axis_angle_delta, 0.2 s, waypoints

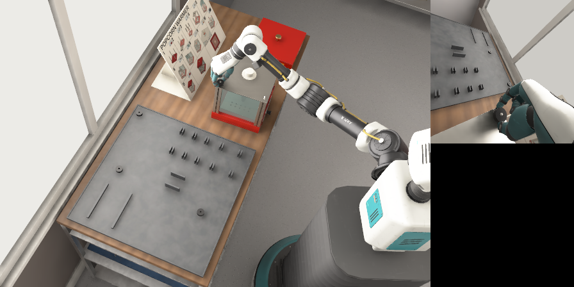R 528 -566 235, 1 0 -100, 93 37 1, 8, tips 4 31 124, 21 63 125, 7 45 69, -10 41 63, -21 40 56. Base. Camera 641 518 1583, -6 -51 -86, -100 -1 8

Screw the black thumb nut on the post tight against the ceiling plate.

position: 0.0 -0.1 0.1; rotation: -0.38 -0.03 -0.93 0.4; gripper: 0.0; thumb: 1.5 1.6 -0.5; index: -0.4 -1.3 -0.5; middle: 0.0 0.0 -0.1; ring: 0.0 0.0 0.0; little: 0.0 0.0 -0.1
base: 0.0 0.0 0.0
